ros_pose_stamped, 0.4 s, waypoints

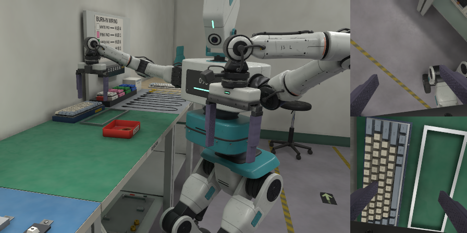R 315 -599 97, 1 -1 -100, -58 81 -1, 128. L 367 328 123, 0 0 -100, 0 -100 0, 128. Base. Camera 966 826 403, -62 -74 -25, -77 63 3
right_pose: {position: {x: 0.3149, y: -0.5992, z: 0.0967}, orientation: {x: -0.307, y: 0.952, z: -0.006, w: 0.002}}
right_gripper: {position: 0.1276}
left_pose: {position: {x: 0.3667, y: 0.3284, z: 0.1228}, orientation: {x: -1.000, y: -0.001, z: 0.000, w: 0.000}}
left_gripper: {position: 0.1280}
base: {forward: 0.0000, left: 0.0000, turn_left: 0.000}

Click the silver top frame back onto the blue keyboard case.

right_pose: {position: {x: 0.2751, y: -0.5460, z: 0.0586}, orientation: {x: -0.308, y: 0.952, z: 0.001, w: 0.001}}
left_pose: {position: {x: 0.3668, y: 0.3283, z: 0.1228}, orientation: {x: -1.000, y: -0.001, z: 0.000, w: 0.000}}
base: {forward: -0.0002, left: 0.0000, turn_left: 0.000}
